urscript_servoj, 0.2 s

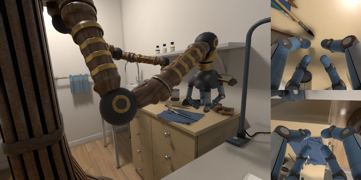R joints 85 24 -73 116 35 -108 -130, 575 -403 284, 21 14 -97, -69 72 -5, 40, tips 0 -30 179, 30 0 179, 0 30 178, -30 0 179. L joints 22 66 -95 73 67 -80 45, 741 57 218, 0 3 -100, -99 17 1, 41, tips 0 30 179, 30 0 179, 0 -30 179, -30 0 179. Torso joints 463. Base. Camera 0 -781 494, 48 86 -18, 86 -50 -7
servoj([1.4863, 0.4134, -1.2764, 2.0267, 0.6046, -1.8800, -2.2675]) # right
rq_move(202) # right
set_thumb([0.000, -0.030, 0.179]) # right
set_index([0.030, 0.000, 0.179]) # right
set_middle([0.000, 0.030, 0.178]) # right
set_ring([-0.030, 0.000, 0.179]) # right
servoj([0.3810, 1.1499, -1.6648, 1.2758, 1.1671, -1.3929, 0.7908]) # left
rq_move(202) # left
set_thumb([0.000, 0.030, 0.179]) # left
set_index([0.030, 0.000, 0.179]) # left
set_middle([0.000, -0.030, 0.179]) # left
set_ring([-0.030, 0.000, 0.179]) # left
set_torso([0.463])
set_base([0.000, 0.000, 0.0000])

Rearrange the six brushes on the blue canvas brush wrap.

servoj([1.4883, 0.4116, -1.2783, 2.0243, 0.6025, -1.8774, -2.2700]) # right
rq_move(203) # right
set_ring([-0.030, 0.000, 0.178]) # right
servoj([0.3758, 1.1429, -1.6539, 1.2710, 1.1635, -1.4028, 0.9449]) # left
set_thumb([0.000, 0.029, 0.178]) # left
set_torso([0.464])
set_base([0.000, 0.000, -0.0002])
